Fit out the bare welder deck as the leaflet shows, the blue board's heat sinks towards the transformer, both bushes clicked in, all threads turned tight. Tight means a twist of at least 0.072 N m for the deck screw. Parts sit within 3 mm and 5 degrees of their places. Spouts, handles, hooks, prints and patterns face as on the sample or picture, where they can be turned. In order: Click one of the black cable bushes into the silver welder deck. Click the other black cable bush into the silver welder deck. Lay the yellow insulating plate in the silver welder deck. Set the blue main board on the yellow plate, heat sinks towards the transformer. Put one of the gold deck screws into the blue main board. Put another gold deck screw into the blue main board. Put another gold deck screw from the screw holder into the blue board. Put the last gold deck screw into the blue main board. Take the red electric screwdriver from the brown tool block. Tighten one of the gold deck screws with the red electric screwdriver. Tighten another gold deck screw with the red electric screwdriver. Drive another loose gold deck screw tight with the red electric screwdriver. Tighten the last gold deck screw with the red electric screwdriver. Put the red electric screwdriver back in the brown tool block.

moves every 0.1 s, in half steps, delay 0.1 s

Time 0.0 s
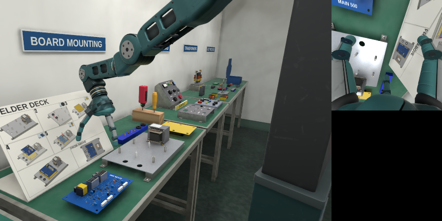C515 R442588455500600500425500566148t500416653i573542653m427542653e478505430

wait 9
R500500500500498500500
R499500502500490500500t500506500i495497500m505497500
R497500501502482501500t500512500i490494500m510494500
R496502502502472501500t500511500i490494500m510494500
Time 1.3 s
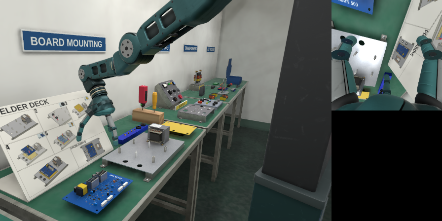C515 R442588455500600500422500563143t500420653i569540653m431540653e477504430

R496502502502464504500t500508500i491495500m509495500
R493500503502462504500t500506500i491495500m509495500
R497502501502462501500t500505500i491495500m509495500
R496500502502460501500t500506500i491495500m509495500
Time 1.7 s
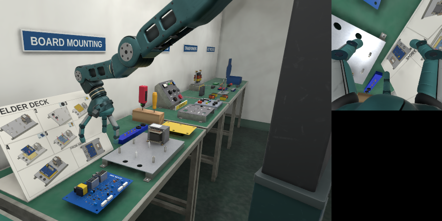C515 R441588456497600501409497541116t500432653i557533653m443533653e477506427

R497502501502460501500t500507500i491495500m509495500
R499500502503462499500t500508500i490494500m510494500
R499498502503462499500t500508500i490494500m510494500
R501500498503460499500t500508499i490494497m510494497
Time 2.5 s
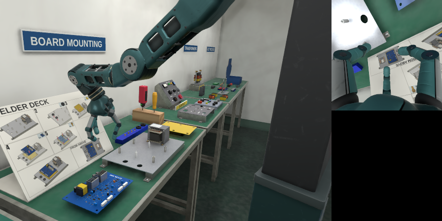C515 R441588455497600501401498483064t500451653i531518643m469518643e480515420

R513496487499464497500t500511489i497498496m503498496
R514496488499464497500t500512488i498499499m502499499
R513496487499464497500t500510494i496498498m504498498
R511496486499464497500t500508500i488493493m512493493
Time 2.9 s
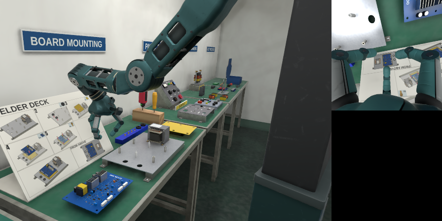C515 R444587452499600500409499458044t500468639i525515637m475515637e486521414

R510498487501464498500t500496503i499500500m501500500
R507498488500462500500t500498497i503502502m497502502
R507496488500462500500t500500496
R510496487500462500500t500503496
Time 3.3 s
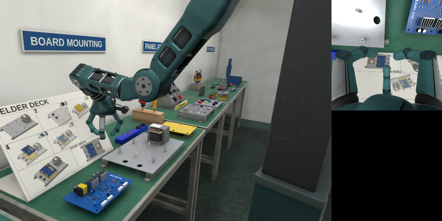C515 R446586450500600500425500434039t500469638i523513636m477513636e491527409

R510496487500462500500t500505498i492496496m508496496
R508496486500462500500t500499500i501500500m499500500
R508496486500462500500t500500501
R508498486500462500500t500499500
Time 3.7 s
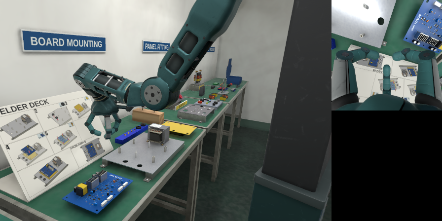C515 R448585447500600500446500416035t500471636i521512635m479512635e497532405

R509498489500462500500
R509496489500462500500
R507496488500462500500
R507496488500464500500
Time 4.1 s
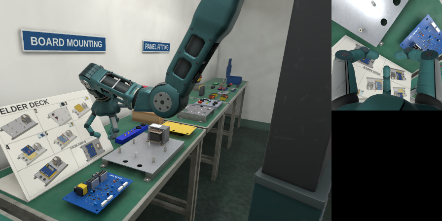C515 R450584444500600500472500404040t500471636i524514636m476514636e503535401

R506498490499464502500
R506498490499462502500
R507498492500462500500
R506498494500462500500
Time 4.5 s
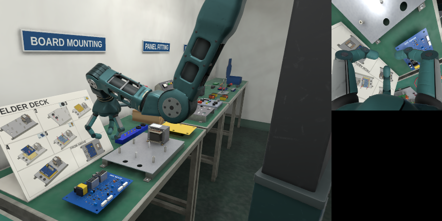C515 R451584442500600500500500400040t500471636i524514636m476514636e509538398

R506498494500462500500
R503498495500462500500
R502500497500464500500
R501500498500470500500
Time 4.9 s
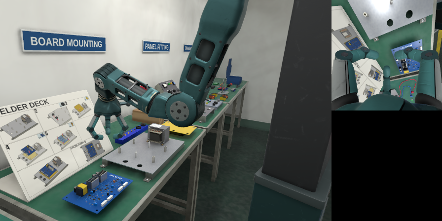C515 R452583441500600500528500404040t500471636i524514636m476514636e514539397

R501500498499476502500
R500500500499486502500
hold
hold
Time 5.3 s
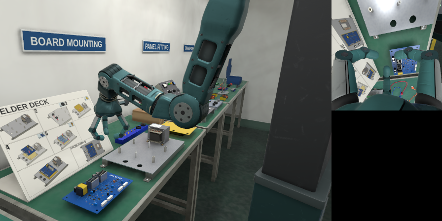C515 R452583441500600500542500409040t500471636i524514636m476514636e517540396

hold
B500500498
B499500492
B499500482
B498500471
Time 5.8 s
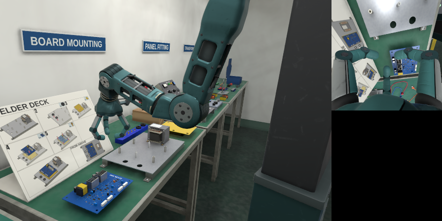C515 R453583442500600500540500408040t500471636i524514636m476514636e517540396

B497500462
R502500501 B496500454
B496500447
R502498501 B496500439
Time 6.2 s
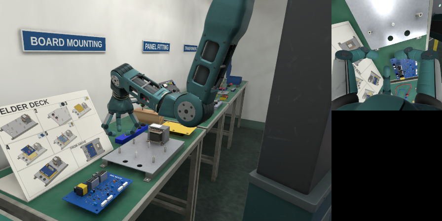C515 R463583452500600500529500404040t500471636i524514636m476514636e521540399

B495500433
B495500428
R502500501 B494500424
B494500420
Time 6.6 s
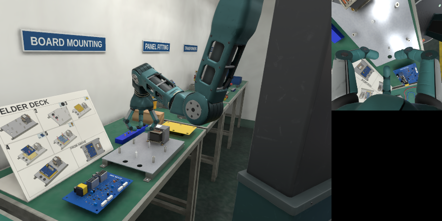C515 R482583467500600500509500400040t500471636i524514636m476514636e527540403

B494501418
B494501417
B494501417
B494501417
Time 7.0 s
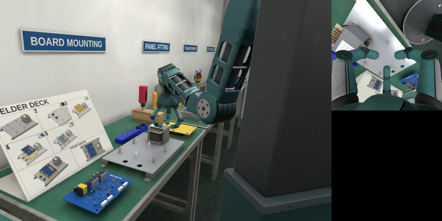C515 R508583478500600500485500401040t500471636i524514636m476514636e537540405

B494501420
B494501424
B495500430
B495500435
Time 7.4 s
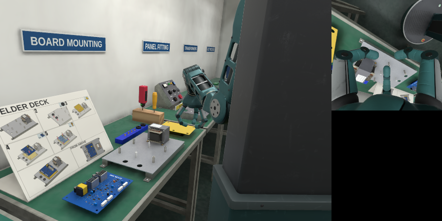C515 R535583483500600500462500408040t500471636i524514636m476514636e546540405

B496500441
R498500501 B496500447
B497500456
B497500465
